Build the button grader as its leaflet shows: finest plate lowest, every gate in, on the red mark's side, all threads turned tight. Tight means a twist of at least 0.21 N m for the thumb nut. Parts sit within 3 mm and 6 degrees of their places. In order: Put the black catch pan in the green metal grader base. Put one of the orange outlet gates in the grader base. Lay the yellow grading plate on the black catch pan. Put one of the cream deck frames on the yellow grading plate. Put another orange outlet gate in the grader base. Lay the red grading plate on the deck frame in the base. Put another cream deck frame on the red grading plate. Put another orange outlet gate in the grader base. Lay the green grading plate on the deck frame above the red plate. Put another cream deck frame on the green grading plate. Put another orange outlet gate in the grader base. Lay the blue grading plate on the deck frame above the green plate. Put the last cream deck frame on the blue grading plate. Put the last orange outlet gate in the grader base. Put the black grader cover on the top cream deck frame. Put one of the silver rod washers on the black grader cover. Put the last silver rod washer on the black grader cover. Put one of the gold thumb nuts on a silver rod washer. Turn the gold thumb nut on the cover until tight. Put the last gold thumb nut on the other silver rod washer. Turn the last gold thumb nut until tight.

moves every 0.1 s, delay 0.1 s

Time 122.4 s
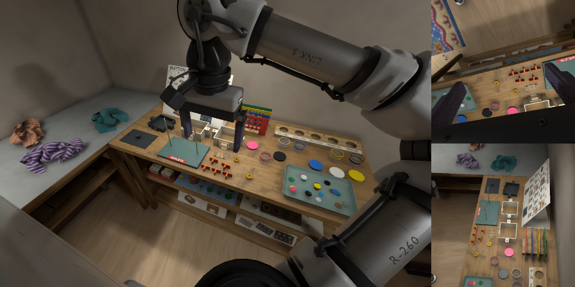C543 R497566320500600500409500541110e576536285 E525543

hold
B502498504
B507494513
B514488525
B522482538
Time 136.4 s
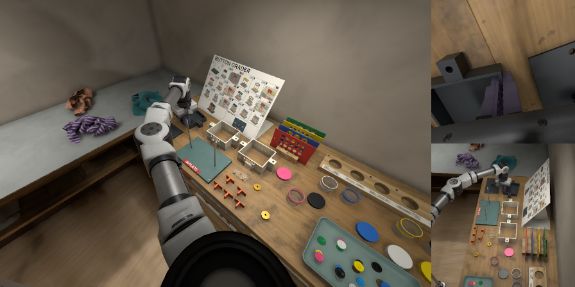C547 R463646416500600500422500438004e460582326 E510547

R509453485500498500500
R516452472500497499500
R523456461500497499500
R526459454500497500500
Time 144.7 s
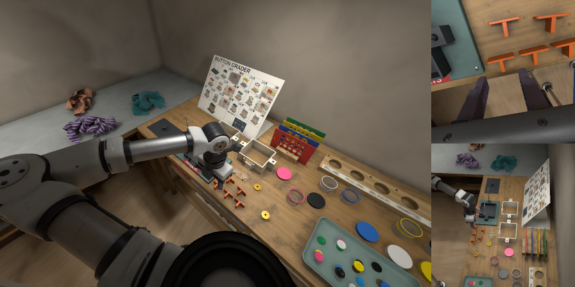C547 R500637326501600501572500431043e422564283 E510547

R500512500
R500518500
R501520500
R500520500
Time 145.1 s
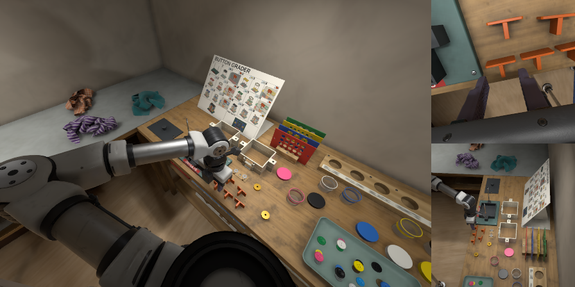C547 R500643326501600500573499432028e422567284 E510547

R500517500
R500510500
hold
hold
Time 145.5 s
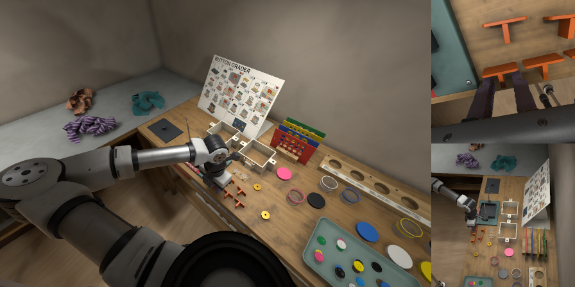C547 R500648326501600500573499432026e422570285 E510547

R500500500500500500475
hold
hold
hold
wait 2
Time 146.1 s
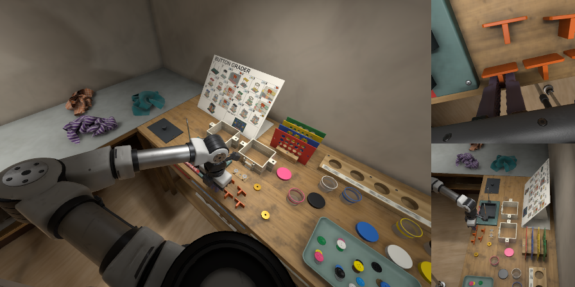C547 R500648326501600500573499432006e422570285 E510547

hold
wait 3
R500485500e501494498
R500469500e499487494
R498456502e499480491
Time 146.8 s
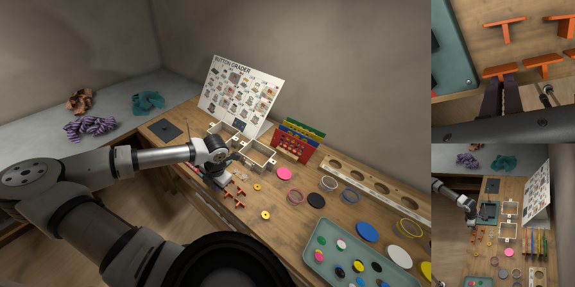C547 R500644326501600501573500432005e422567284 E510547

R493453506e499479489
R482464516
R469479527
R459492536
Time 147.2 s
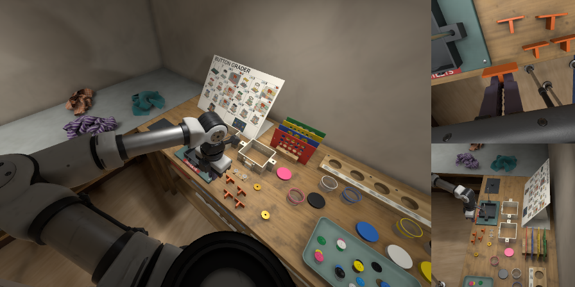C547 R497629329501600501573500431005e421561280 E510547

R455499539
R456504538
R461508534
R476514521
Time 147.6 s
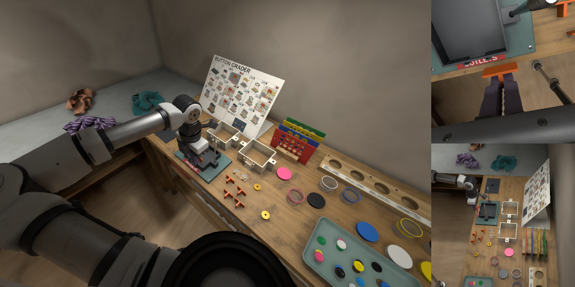C547 R477627346502600500573499432005e419564277 E510547

R491519509
R500516502
R501510500
R500505499
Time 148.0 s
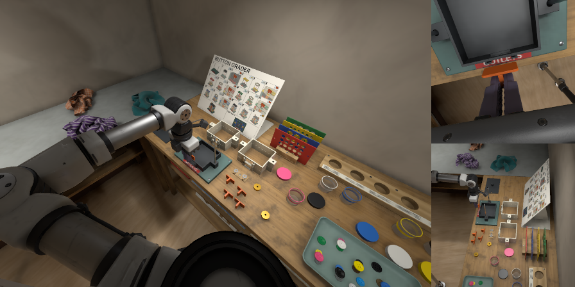C547 R473634350501600501573500432005e419567278 E510547

hold
R500501500
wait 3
R500501500
R501503501
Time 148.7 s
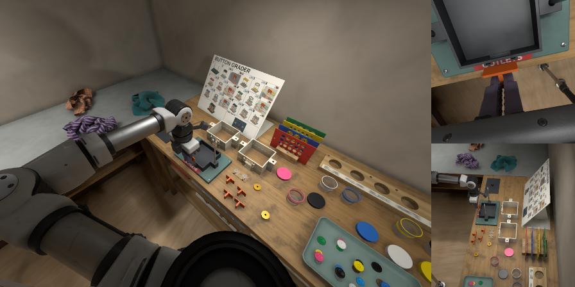C547 R473635350501600501573500432005e419567278 E510547

R501505501
R501506501500500501500
R500506501
R501506501
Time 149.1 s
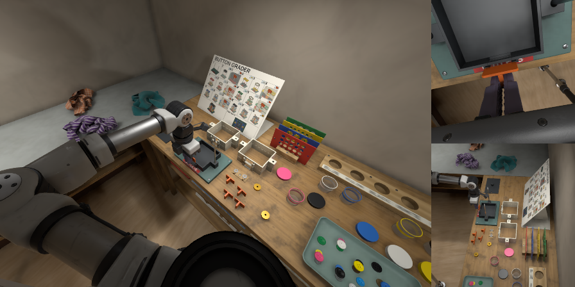C547 R474637351500600501573500431005e419568279 E510547

R500506500
R500506500
R500506500
R500506500
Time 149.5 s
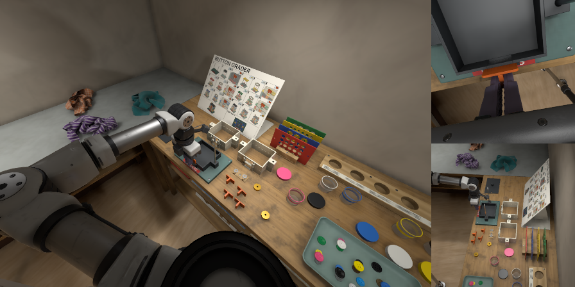C547 R474639351500600501573500432005e419569279 E510547

R500506500
R500506500
R500506500
R500506500
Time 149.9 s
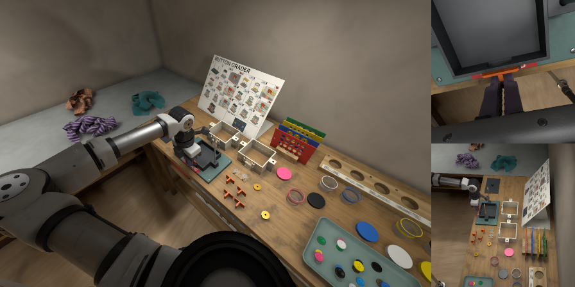C547 R474642351500600501573500432005e419570279 E510547

R500504500
R500502500
hold
hold
R500500500500500500510
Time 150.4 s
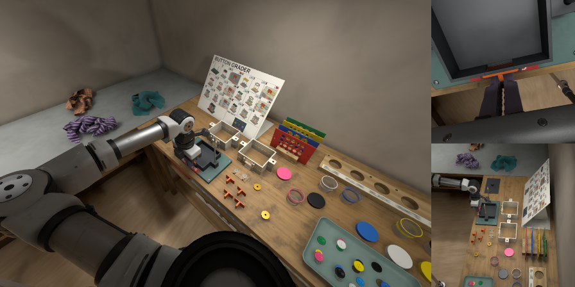C547 R474643351500600501573500432005e419571280 E510547

hold
hold
hold
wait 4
R500488500
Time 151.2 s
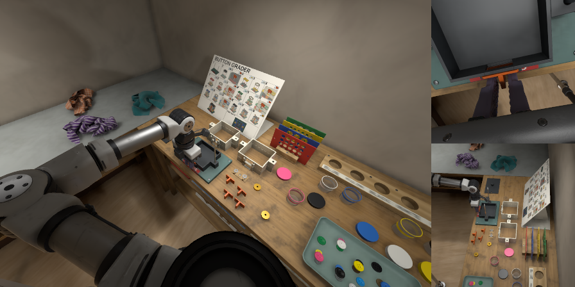C547 R474643351500600501573500432015e419571280 E510547

R500474500500502500507
R500457500500507500500
R502447501500513500500e503479498
R510448504500516500500
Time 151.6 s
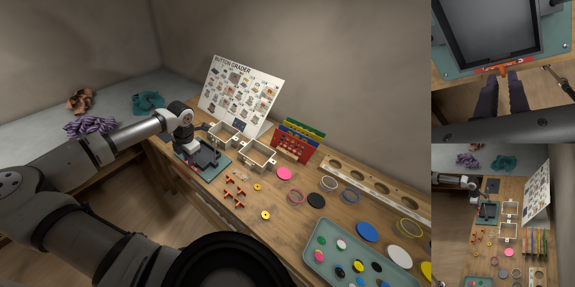C547 R474630351500600501568501427015e420564278 E510547

R520459508499518500500
R535475514499518500500
R547488520500518500500
R555497523500518500500
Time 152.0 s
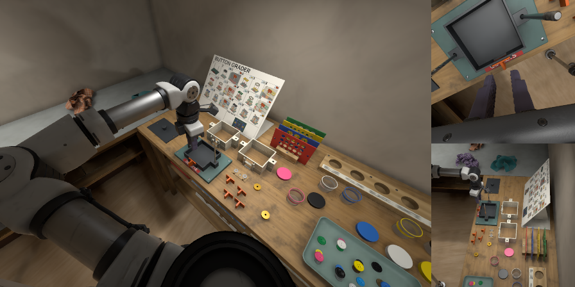C547 R484615355500600501548500412022e426559289 E510547

R558500524500518500500
R559500524500517500500
R559500524500517499500
R558500523500518499500
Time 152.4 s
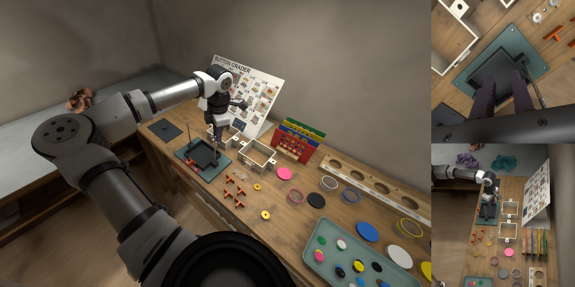C547 R508615365500600500524500403022e441559310 E510547

R558500521500518500500
R559500518501517500500
R560499514501517500500
R560498509501518500500
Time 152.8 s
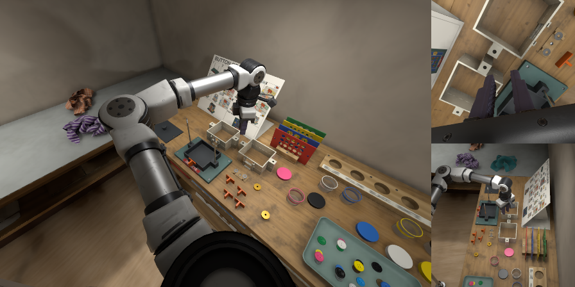C547 R533615373500600500498500400022e461560324 E510547

R561497505500518499500
R561497501500518499500
R561497497501517500500
R562496494501517500500
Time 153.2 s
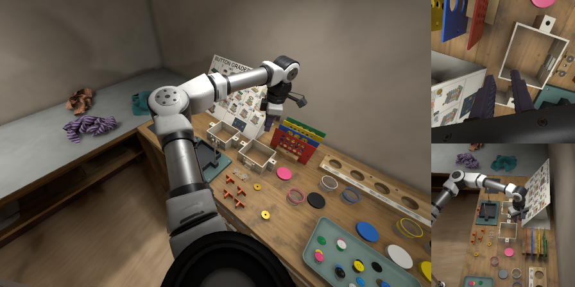C547 R555614375501600499475499403022e477560331 E510547

R563495493500518499500
R562496493500518499500
R562496493500517500500
R562496493501517500500
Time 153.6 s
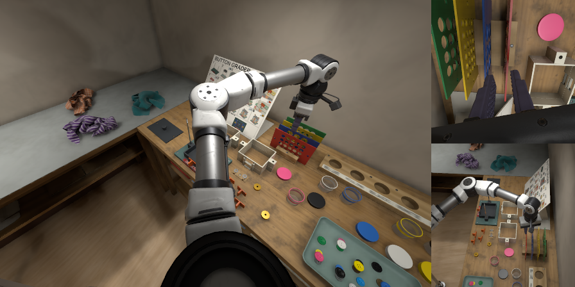C547 R584612372501600499449500414022e506561336 E510547

R560497493501517499500
R542503495501512499500
R523510498500507500500
R509511500
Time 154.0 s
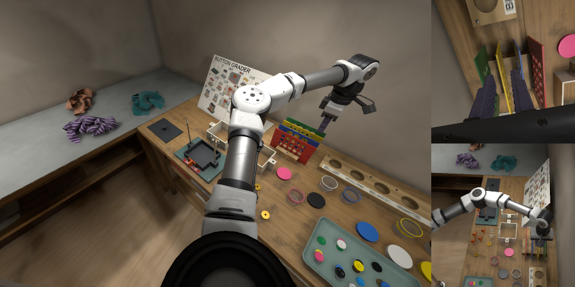C547 R605612370500600500432500426022e524563334 E510547

R505507500
R503503500501501499500
hold
R500500500500500500500
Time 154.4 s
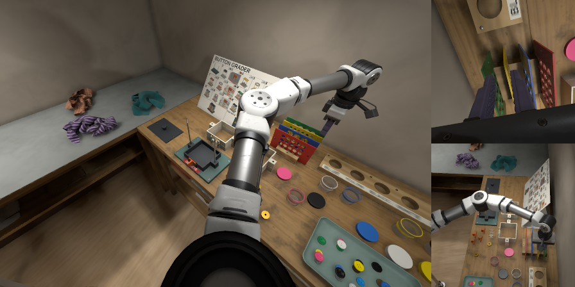C547 R608615370501600500431500428022e525564333 E510547

hold
hold
R499506499
R498512498500499500500
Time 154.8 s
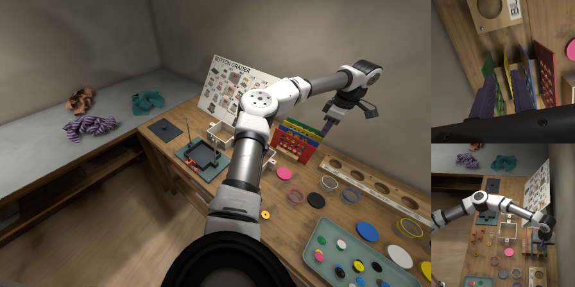C547 R608615370501600500431500428022e525564334 E510547

R497518498
R497520499500499500500
R498520500
R500517500
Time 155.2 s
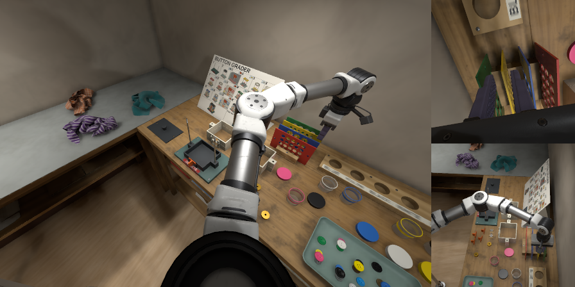C547 R607623369501600500432500427022e523568335 E510547

R500510500
hold
hold
R500500500500500500478
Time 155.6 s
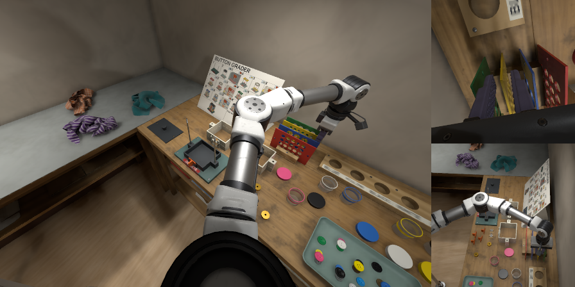C547 R606626369501600500432500427022e523569335 E510547

hold
hold
hold
hold
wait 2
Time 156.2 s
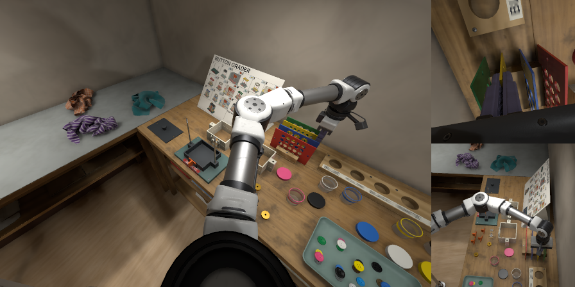C547 R607626369501600500432500427003e523569335 E510547

hold
R503495497
R507488494
R511477490
R512467488
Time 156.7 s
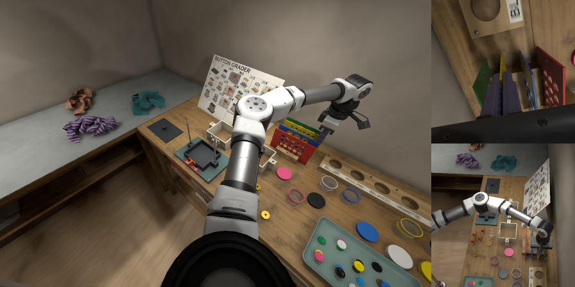C547 R608623367501600499432500427003e525566334 E510547

R509452492
R503441497500499500500
R493442501501495498500
R483452503503489495500
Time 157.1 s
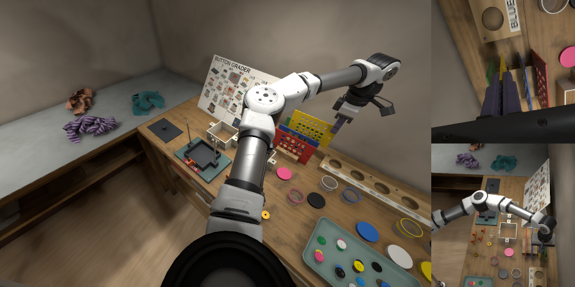C547 R611602365501600500433500426003e527556331 E510547

R468469508506479491500
R455483512508470487500
R445492514508464483500
R441497515507462480500e410502495
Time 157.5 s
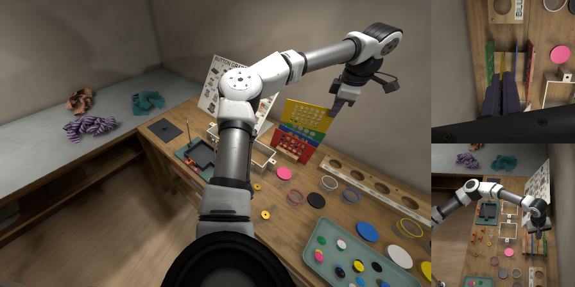C547 R596590368514598512463516409003e500550332 E510547

R439498515505462478500
R439498515503462476500
R440498514501463474500
R440498514500465472500
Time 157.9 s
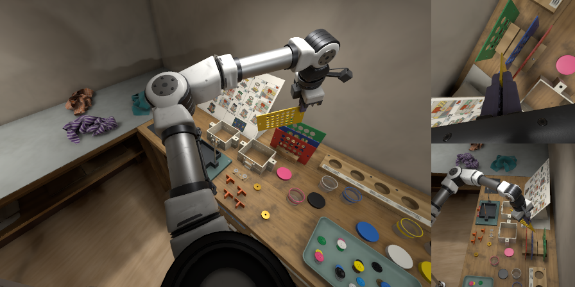C547 R571589374534589532523525406003e464554324 E510547

R440497513498467470500
R439497510496468469500e435540458
R440497502495470467500
R440496495494472465500
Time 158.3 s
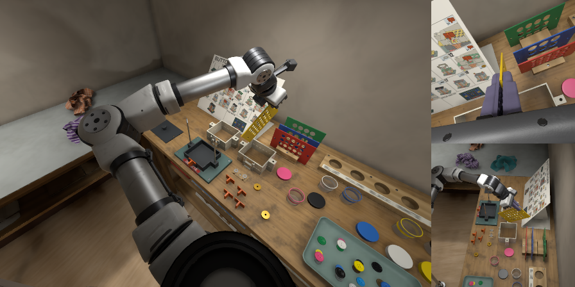C547 R549588379548574547566505425003e442565312 E510547

R440496488492475464500
R441495485491477463500
R441496483490480462500
R441496482489482460500
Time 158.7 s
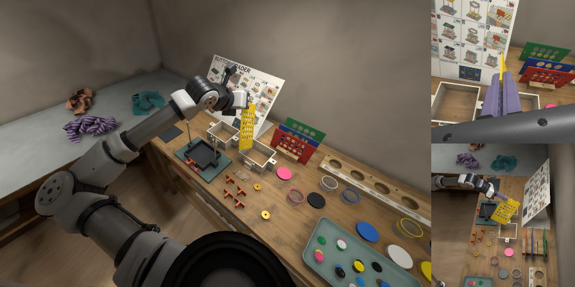C547 R520585373562547563578452459003e420596279 E510547

R441496482488485459500
R441496482487488459500
R440496482486492458500
R441498482487494459500
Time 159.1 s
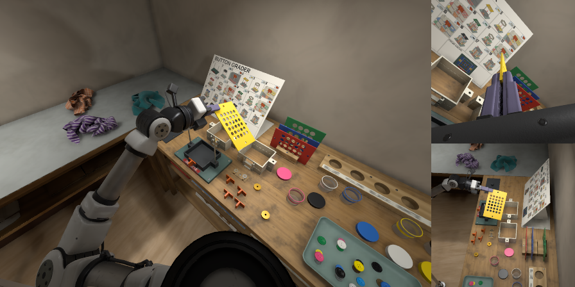C547 R498583366567523570548414482003e422618258 E510547

R453512486490496467500
R469527491493498478500
R486533496496500489500
R495529499498500496500
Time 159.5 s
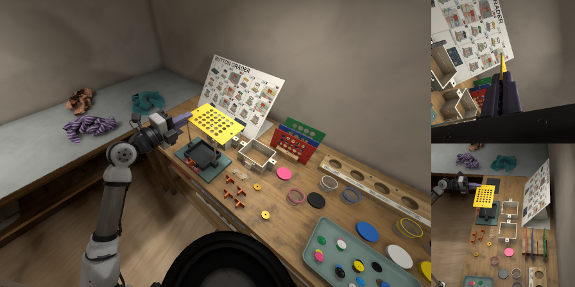C547 R477589360568499574501400498003e438641241 E510547

R500520500
R501512501
R500506501
hold
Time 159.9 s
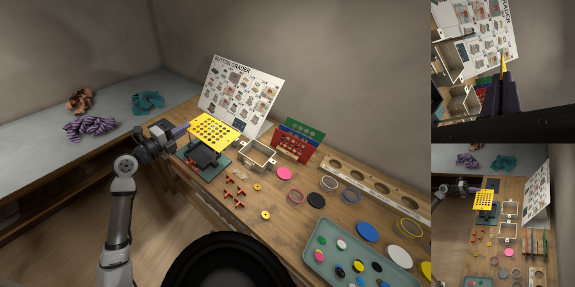C547 R477597360568499574500400499003e441645240 E510547

hold
hold
R496501504
R491502509
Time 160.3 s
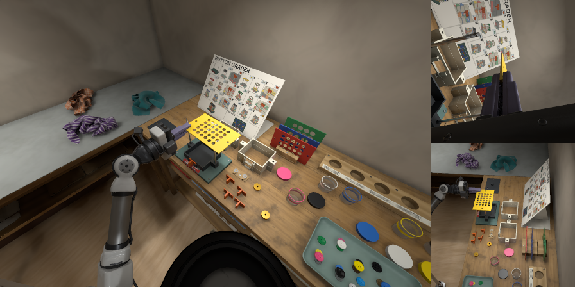C547 R477597360568499574500400499003e441645240 E510547

R484503516
R479504520
R481506518
R486507514
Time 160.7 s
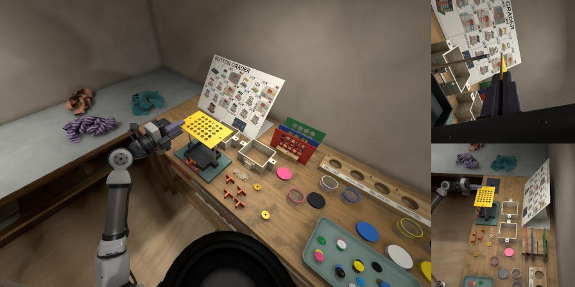C547 R469599368568499573500400499003e438642246 E510547

R491505509
R495503505
R498501502
R499500501
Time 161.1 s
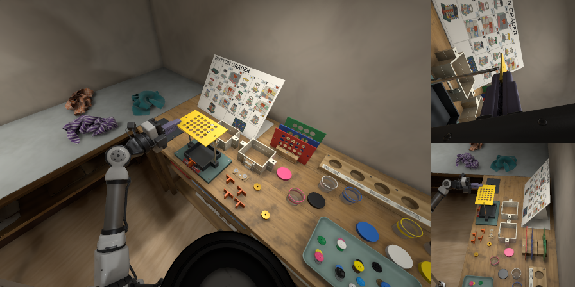C547 R466600370568499573500400499003e438642248 E510547

R499500500
hold
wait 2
R500501500
R500504500
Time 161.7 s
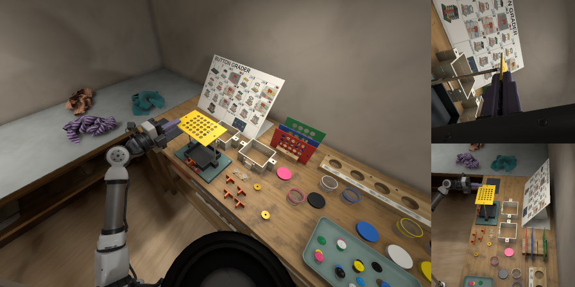C547 R466601370568499574500400499003e438642248 E510547

R500506500500500499500
R500506500
R500505500
hold
